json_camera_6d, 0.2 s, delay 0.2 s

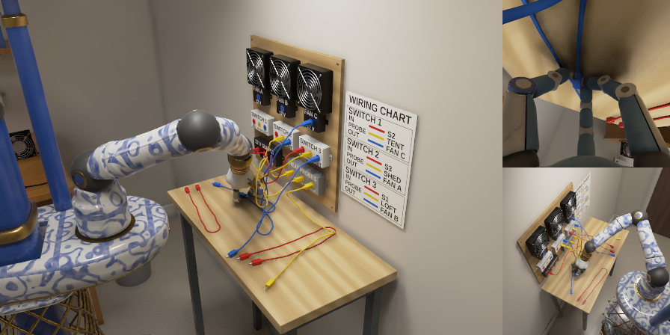R -39 92 1533, -2 60 80, -97 17 -16, 19, tips 0 -34 147, 8 6 146, -7 4 147. Base. Camera 771, -4 -90 -44
{"arm": {"position": [-0.039, 0.092, 1.533], "rotation": [0.232, 0.784, -0.576, -0.972, 0.174, -0.156], "gripper": 0.019, "thumb": [0.000, -0.034, 0.147], "index": [0.008, 0.006, 0.146], "middle": [-0.007, 0.004, 0.147]}, "base": [0.000, 0.000, 0.000]}

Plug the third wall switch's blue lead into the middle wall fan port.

{"arm": {"position": [-0.039, 0.093, 1.534], "rotation": [0.232, 0.783, -0.577, -0.972, 0.172, -0.158], "gripper": 0.012, "thumb": [0.000, -0.029, 0.147], "index": [0.004, 0.003, 0.147], "middle": [-0.004, 0.002, 0.147]}, "base": [0.000, 0.000, 0.000]}
